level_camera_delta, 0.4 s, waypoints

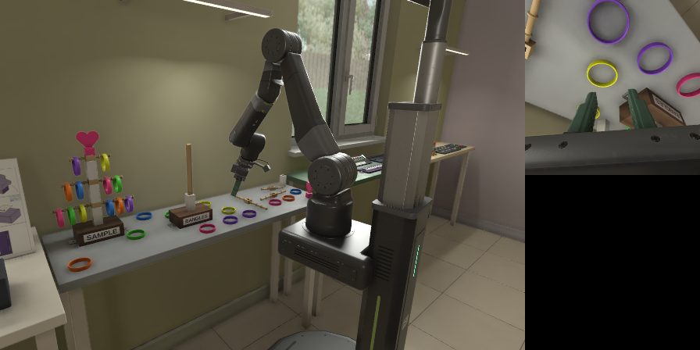R -102 417 1242, -33 94 7, -8 4 -100, 40. Base. Camera 522, 1 27 96, 100 -3 0

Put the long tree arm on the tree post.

R541522573502538534500
